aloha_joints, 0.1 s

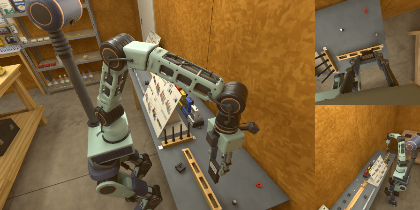R joints 54 24 7 86 -3 70 -45, 372 -389 1055, 0 -1 -100, -2 -100 1, 50. Torso joints 329. Base. Camera 114 -658 1590, 18 77 -61, 95 -30 -9
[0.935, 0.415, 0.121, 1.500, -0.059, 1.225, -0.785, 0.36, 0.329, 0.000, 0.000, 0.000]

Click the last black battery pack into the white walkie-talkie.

[0.850, 0.334, 0.143, 1.542, -0.054, 1.272, -0.680, 0.29, 0.329, 0.000, 0.000, 0.000]
